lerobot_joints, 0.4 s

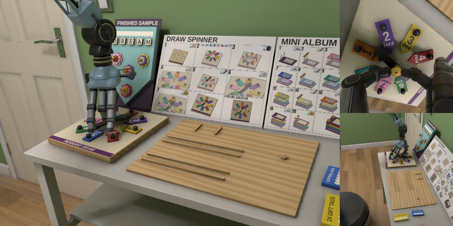R joints -16 58 -22 98 30 35 142, 711 -5 58, -10 -3 -99, -96 -26 10, 22, tips 0 -24 158, 30 107 171, 0 21 160, -30 105 171. Torso joints 637. Camera -135 -589 495, 84 36 -40, 36 -93 -8
{"j1.pos": -16.1, "j2.pos": 57.7, "j3.pos": -21.6, "j4.pos": 98.5, "j5.pos": 29.9, "j6.pos": 35.4, "j7.pos": 142.2, "grip.pos": 14, "thumb_x.pos": 0.0, "thumb_y.pos": -24.4, "thumb_z.pos": 157.6, "index_x.pos": 30.3, "index_y.pos": 107.3, "index_z.pos": 170.7, "middle_x.pos": 0.0, "middle_y.pos": 20.7, "middle_z.pos": 159.9, "ring_x.pos": -30.3, "ring_y.pos": 105.0, "ring_z.pos": 170.9, "t1.pos": 637.0}

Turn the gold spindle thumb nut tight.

{"j1.pos": -15.5, "j2.pos": 57.2, "j3.pos": -19.7, "j4.pos": 98.7, "j5.pos": 24.9, "j6.pos": 33.9, "j7.pos": 132.5, "grip.pos": 16, "thumb_x.pos": 0.0, "thumb_y.pos": -25.5, "thumb_z.pos": 157.6, "index_x.pos": 30.3, "index_y.pos": 107.1, "index_z.pos": 170.2, "middle_x.pos": 0.0, "middle_y.pos": 21.6, "middle_z.pos": 159.9, "ring_x.pos": -30.3, "ring_y.pos": 105.7, "ring_z.pos": 171.1, "t1.pos": 637.0}
